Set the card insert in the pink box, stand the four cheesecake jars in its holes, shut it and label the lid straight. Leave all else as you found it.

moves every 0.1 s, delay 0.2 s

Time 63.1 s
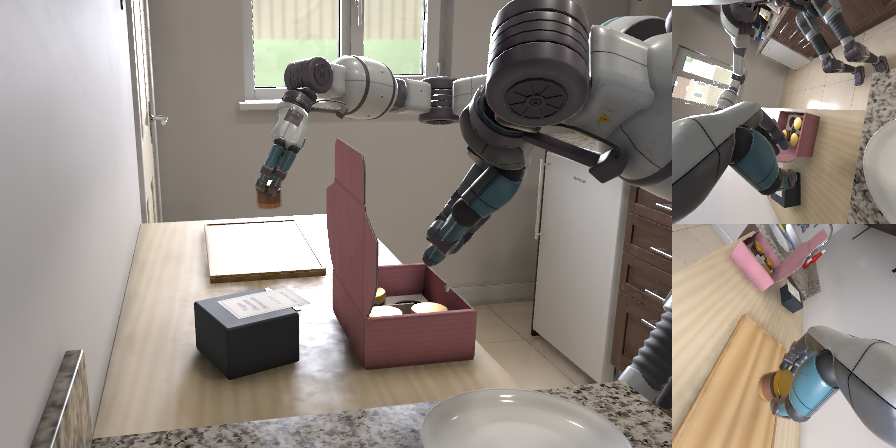C515 R467572605459591504495502400047t522524653i530592655m506593655e568537705 L529552429451585520461500408036t522470653i530414654m506413654e645535412

R534498458500498499500e492505491
R534498457e490505489
R533498457t499514498
R533499457499499500500
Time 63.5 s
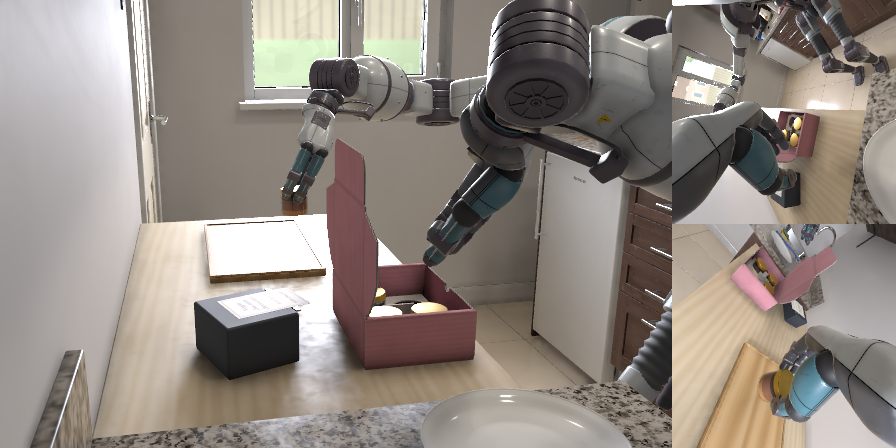C515 R481571587460591504496502400047t522524653i530592655m506593655e565538702 L530552429451585520461500408036t522470653i530414654m506413654e645535412

R532499456
R531499455
R529500454
R528501454500499500500e480509468
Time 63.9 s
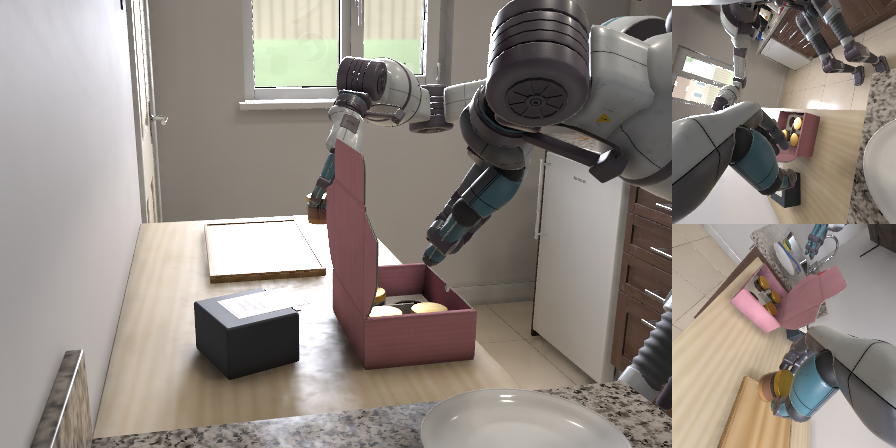C515 R495570569459591503497502400047t521524653i530591655m506593655e560542695 L530552429451585520461500408036t522470653i530414654m506413654e645535412

R527501453e480509466
R527501453e480510463
R528501453499499500500
R527502453
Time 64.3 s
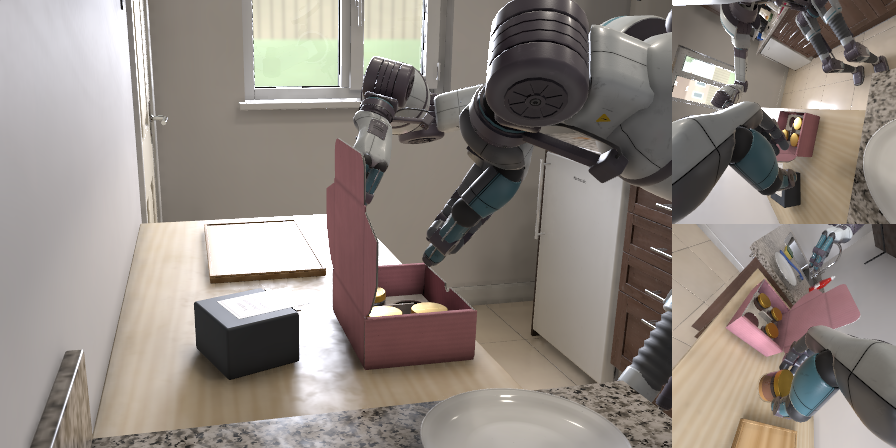C515 R507571549460591503497502400047t521524653i530591655m506593655e552546682 L529552429451585520461500408036t522470653i530414654m506413654e645535412

R527501453500499500500
R527502453
R527501453500499500500
R526501456e488505456
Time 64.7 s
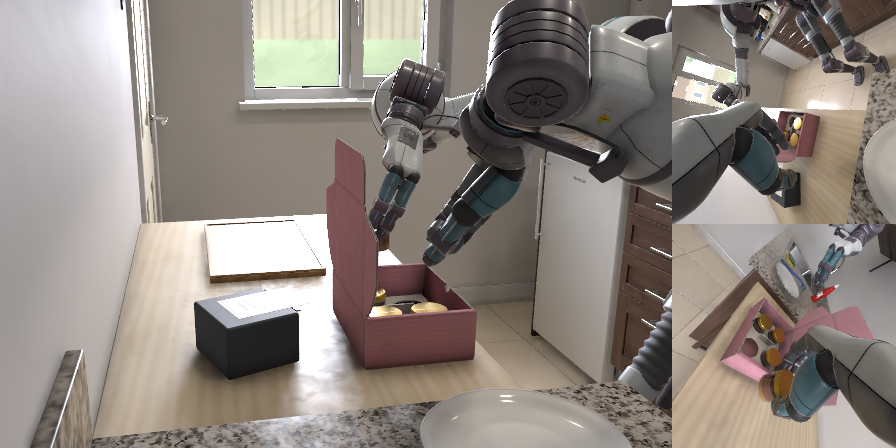C515 R518572529460592502498502400047t521524653i530591655m506593655e544552664 L529552429451585520461500408036t522470653i530414654m506413654e645535412

R523500462
R516500473
R510501484499499500500
R504500493
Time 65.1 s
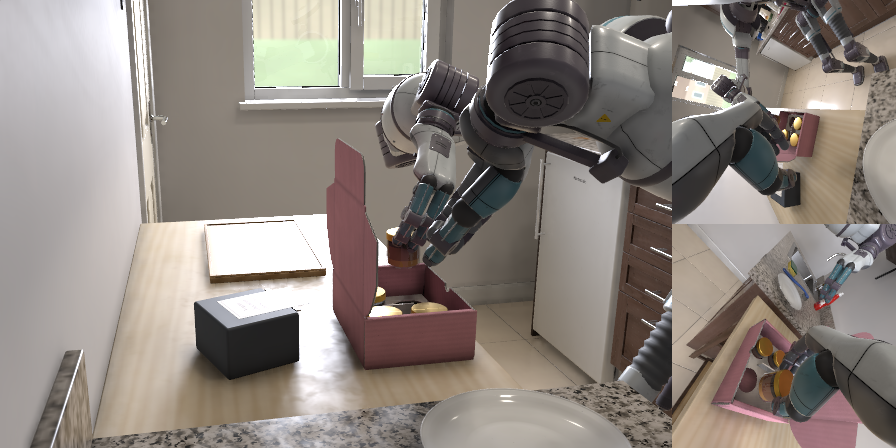C515 R529572511460592502499502400047t521524653i530591655m506593655e539554645 L529552429451585520461500408036t522470653i530414654m506413654e645535412

R501500498
hold
hold
hold
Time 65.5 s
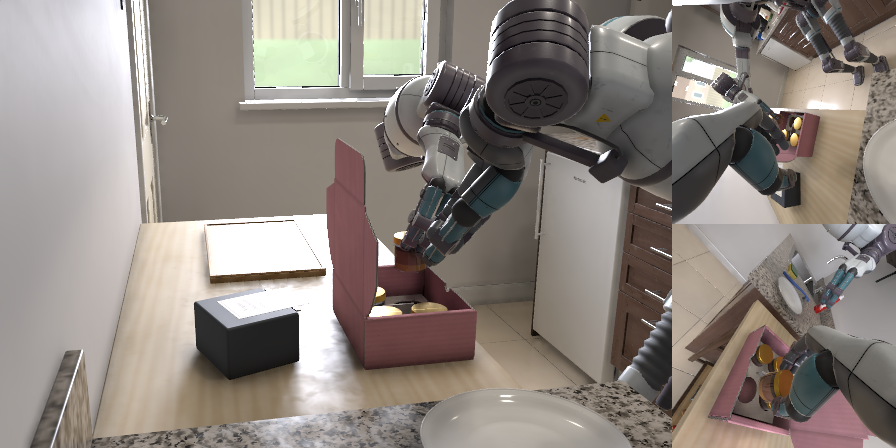C515 R530572508460592501500501400047t521524653i530591655m506593655e538555641 L529552429451585520461500408036t522470653i530414654m506413654e645535412

R501506499
R501513500
R501525500501500501500
R501532500
R501531500t502514498m500493498
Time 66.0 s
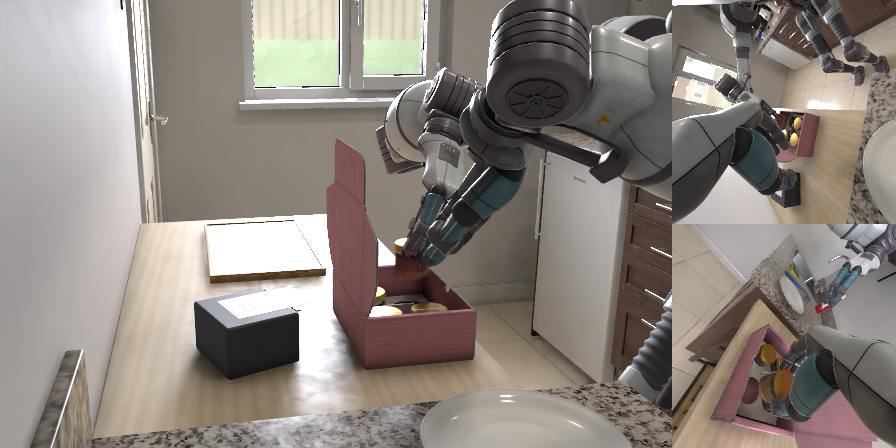C515 R530576508460591501500501400047t521524653i530591655m506593655e539557641 L530552429451585520461500408036t522470653i530414654m506413654e645535412

R500524500
R500519500
R501516500e503505504
R500513500
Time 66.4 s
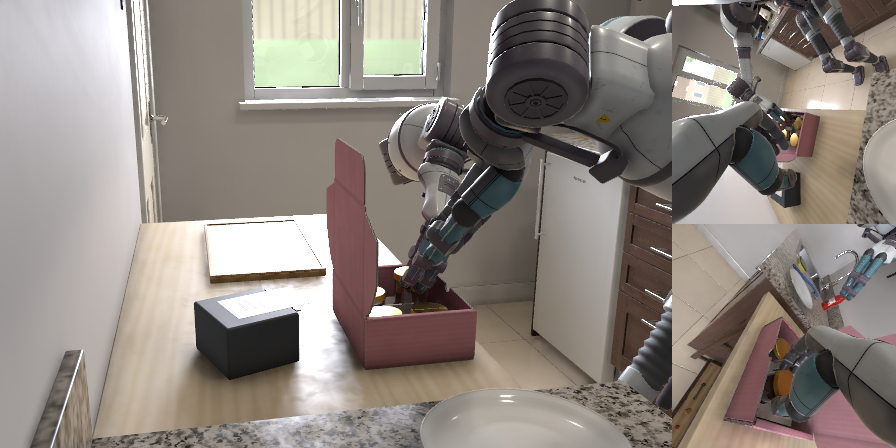C515 R531588508459591502500502400047t522524653i530591655m505592654e542563642 L529552429451585520461500408036t522470653i530414654m506413654e645535412

R500510500
R500507501
hold
hold
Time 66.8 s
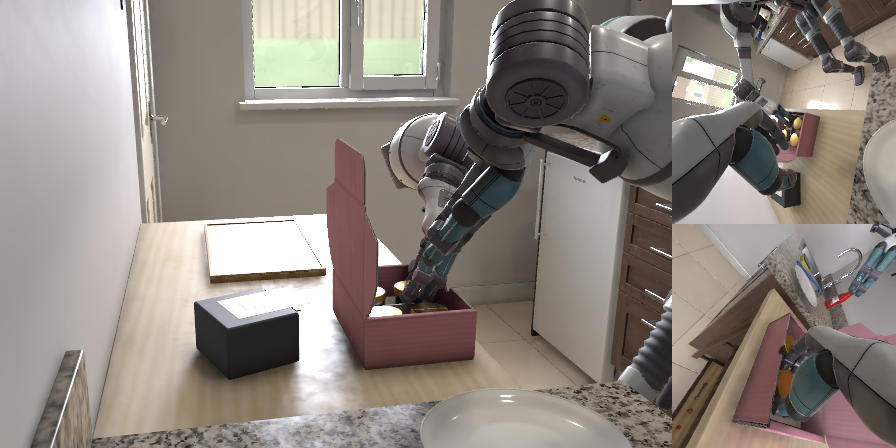C515 R531594508459591502500502400047t522524653i530591655m505592654e543565643 L529552429451585520461500408036t522470653i530414654m506413654e645535412

Rt499514498
hold
hold
Rt500507499i500496499m500497499 L499497503500502501500
R500499500t501500500i500501500m500499500 L497493507499504502500
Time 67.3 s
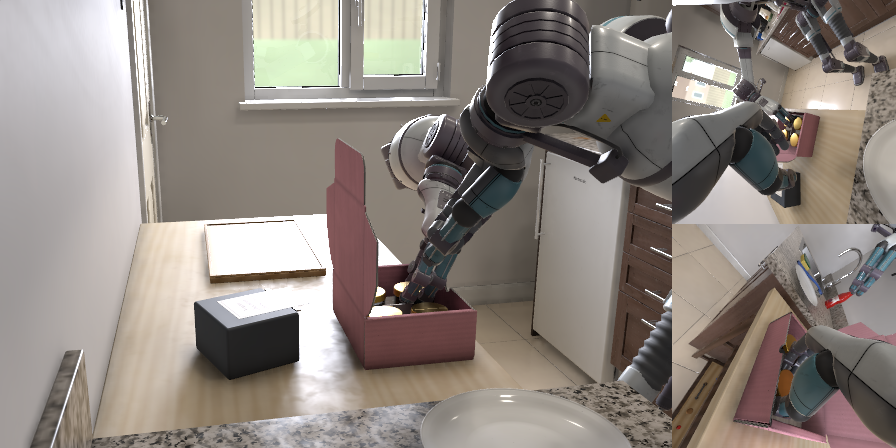C515 R531594508459591502500502400047t521524653i530591655m505592654e543566644 L529552429451585520461500408036t522470653i530414654m506413654e645535412

R500498500t501500500m500501500 L495487513497508504500
R500497500t501500500i500501500 L493482519495511506500
R500492500t500499500i500501500m500501500 L491477523495514507500
R500485500i500501500m500501500 L490475525495515508500e480486507
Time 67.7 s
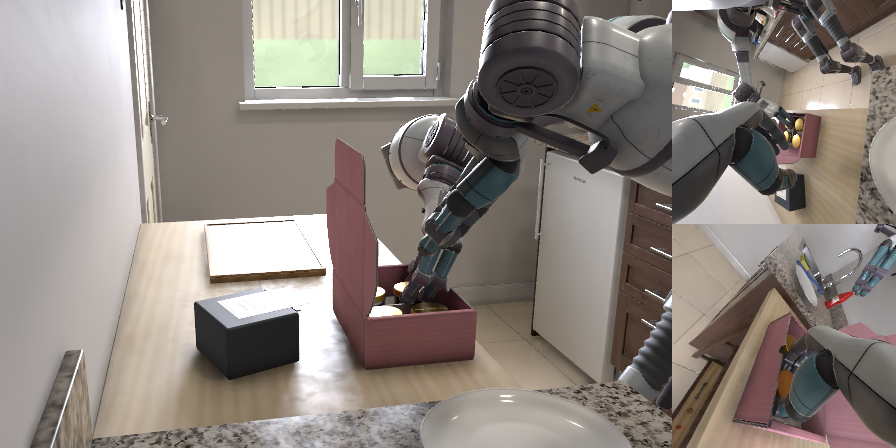C515 R531594508459591502500502400050t522522653i530592655m505593655e543566644 L528549432450584522456497410036t522470653i530414654m506413654e643534413

R500476500t500498500i500502500m500502500 L489474525494516508500
R500468501m500501500 L489474525494516508500
R497464505499496500500t500499500 L489476526494515508500
R493464510499492501500t499500500 L489478527495515508500
